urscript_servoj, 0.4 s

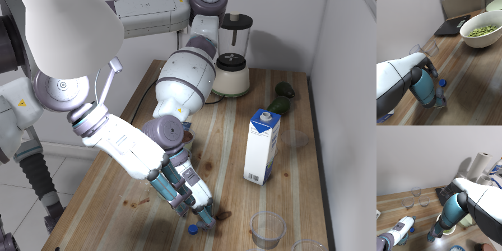R joints 126 17 -81 107 64 -74 91, 666 237 312, -11 37 -92, 98 17 -5, 119, tips 21 -14 152, 30 130 154, 6 130 155. L joints -38 104 44 132 35 -61 90, 590 365 29, -1 1 -100, -96 -26 1, 22, tips 24 -29 133, 25 -88 135, 8 -54 93. Torso joints 367. Camera 1114 0 815, -67 45 -60, 56 83 0
servoj([2.1938, 0.3025, -1.4144, 1.8756, 1.1247, -1.2971, 1.5918]) # right
rq_move(0) # right
set_thumb([0.021, -0.014, 0.152]) # right
set_index([0.030, 0.130, 0.154]) # right
set_middle([0.006, 0.130, 0.155]) # right
servoj([-0.6695, 1.8094, 0.7725, 2.2962, 0.6087, -1.0719, 1.5631]) # left
rq_move(207) # left
set_thumb([0.024, -0.029, 0.133]) # left
set_index([0.025, -0.088, 0.135]) # left
set_middle([0.008, -0.054, 0.093]) # left
set_torso([0.367])

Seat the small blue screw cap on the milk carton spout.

servoj([2.1935, 0.3034, -1.4142, 1.8755, 1.1248, -1.2967, 1.5914]) # right
servoj([-0.7116, 1.8503, 0.7602, 2.2592, 0.5640, -1.0395, 1.6156]) # left
rq_move(208) # left
set_thumb([0.024, -0.028, 0.133]) # left
